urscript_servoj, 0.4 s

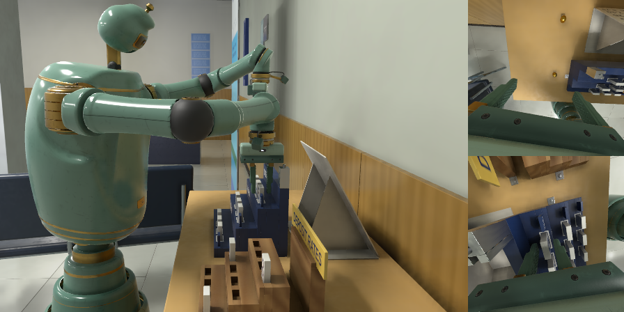R joints 97 20 -88 90 -128 111 -66, 511 -61 165, 0 1 -100, -99 -17 -1, 30. L joints 116 61 -83 98 156 -141 94, 477 352 323, 0 0 -100, 0 -100 0, 110. Torso joints 280. Base. Camera 580 -1152 441, -13 98 -17, 99 13 1
servoj([1.7015, 0.3543, -1.5317, 1.5764, -2.2404, 1.9366, -1.1508]) # right
rq_move(186) # right
servoj([2.0159, 1.0659, -1.4456, 1.7116, 2.7192, -2.4634, 1.6446]) # left
rq_move(0) # left
set_torso([0.280])
set_base([0.000, 0.000, 0.0000])

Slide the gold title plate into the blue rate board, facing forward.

servoj([1.8577, 0.3882, -1.5205, 1.5481, -2.1502, 2.0401, -1.2591]) # right
servoj([2.0156, 1.0647, -1.4458, 1.7110, 2.7188, -2.4632, 1.6448]) # left
set_base([0.000, 0.000, -0.0002])
